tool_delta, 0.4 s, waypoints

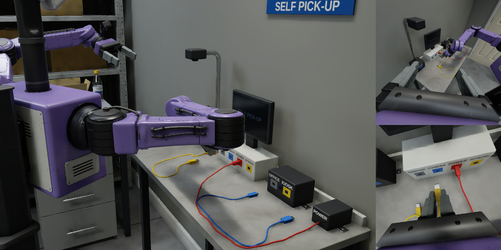R 80 485 1229, 52 82 26, 43 1 -90, 15. L -252 187 1471, 80 39 -45, -53 10 -84, 94. Camera 563, 0 30 95, 100 0 0

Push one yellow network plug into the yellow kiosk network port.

R507613526500500499485 L500500500500500500500
